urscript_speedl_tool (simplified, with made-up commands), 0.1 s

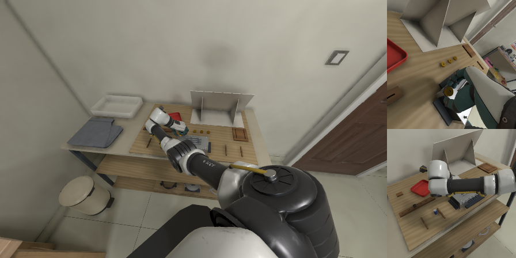R -86 638 574, 0 100 0, 95 0 30, 31, tips 15 24 124, 24 70 125, 6 70 125, -10 41 66, -21 40 59. Base. Head -39 45. Camera 719, 0 72 70, 100 0 0

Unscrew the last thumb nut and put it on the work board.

speedl(in_tool([-0.001, -0.007, 0.001, 0.04, 0.01, -0.08]), a=5)
rq_move(207)
set_thumb([0.000, 0.045, 0.000])
set_index([0.000, -0.020, 0.000])
set_middle([0.000, -0.020, 0.000])
set_ring([0.000, 0.000, 0.000])
set_little([0.000, 0.000, 0.000])
set_base([0.000, 0.000, 0.00])
set_head([0.00, 0.00])
